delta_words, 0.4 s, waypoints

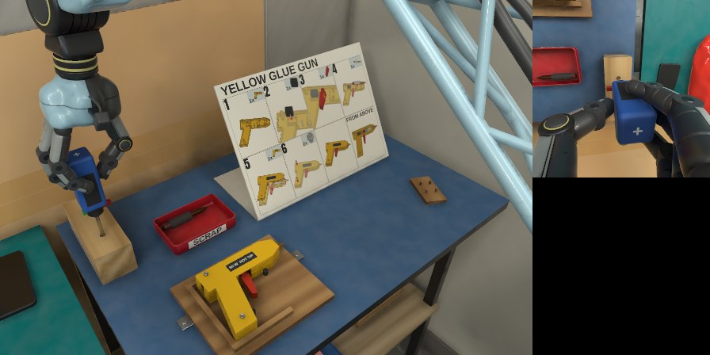R -304 440 603, -12 99 -6, -82 -13 -55, 36, tips 0 -20 173, 30 14 175, 0 39 179, -30 15 176. Camera 1407, 0 60 80, 100 1 0

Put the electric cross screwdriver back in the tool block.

R down 28 near 1 tipaway 0 close 14t500501500m500498500
